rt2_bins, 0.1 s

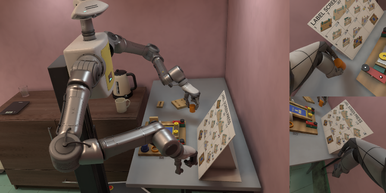R 464 -441 151, 0 0 -100, 74 67 0, 17, tips 16 27 122, 17 75 123, 7 47 80, -11 43 71. L 569 110 128, 1 0 -100, -83 55 0, 17, tips 15 -28 134, 17 -75 136, 7 -48 68, -11 -46 60. Base. Camera 399 -1259 922, -7 89 -45, 99 3 -11

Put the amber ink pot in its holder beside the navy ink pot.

0 128 128 128 128 128 128 213 128 128 128 128 128 128 128 128 128 128 128 128 114 113 128 128 128 119 249 128 128 128 128 128 128 128 128 128 128 128 128 128 128 128
